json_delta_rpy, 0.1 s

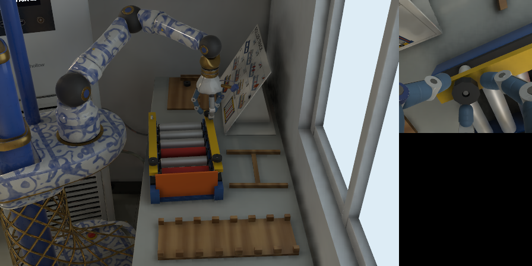R 486 -151 119, -1 0 -100, -98 -18 1, 39, tips 0 -27 146, 24 13 146, -24 14 147. Base. Camera -302 -1437 1071, 41 71 -57, 87 -50 0

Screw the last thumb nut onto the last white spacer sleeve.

{"arm": {"position": {"x": 1.8, "y": 5.5, "z": 9.7}, "rotation": {"roll": 0.0, "pitch": 0.0, "yaw": 4.0}, "grip": 0.29}}
